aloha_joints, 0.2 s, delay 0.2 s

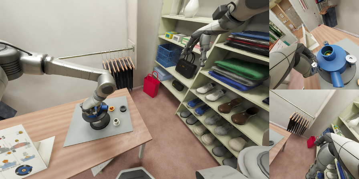R joints 64 85 -17 113 -93 100 -138, 500 -325 527, 0 0 -100, 100 0 0, 104, tips 9 -10 133, 25 112 135, 7 113 135, -11 113 131. L joints 96 45 -102 108 -87 100 4, 481 187 230, 8 3 -100, 24 -97 -1, 15, tips 16 -36 133, 26 -66 135, 7 -68 135, -11 -45 62. Torso joints 765. Base. Camera 141 -13 699, 73 -10 -68, -13 -99 0
[1.684, 0.792, -1.779, 1.893, -1.510, 1.752, 0.076, 0.14, 0.016, -0.036, 0.133, 0.026, -0.066, 0.135, 0.007, -0.068, 0.135, -0.011, -0.045, 0.062, 1.111, 1.476, -0.294, 1.968, -1.631, 1.744, -2.407, 1.00, 0.009, -0.010, 0.133, 0.025, 0.112, 0.135, 0.007, 0.113, 0.135, -0.011, 0.113, 0.131, 0.765, 0.000, 0.000, 0.000]

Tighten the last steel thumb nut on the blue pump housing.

[1.798, 0.820, -1.871, 2.214, -1.941, 1.630, -0.444, 0.00, 0.016, -0.055, 0.126, 0.024, -0.059, 0.132, 0.007, -0.058, 0.130, -0.011, -0.047, 0.060, 1.117, 1.472, -0.297, 1.969, -1.632, 1.747, -2.403, 1.00, 0.009, -0.010, 0.133, 0.025, 0.112, 0.135, 0.007, 0.113, 0.135, -0.011, 0.113, 0.131, 0.765, 0.000, 0.000, 0.000]
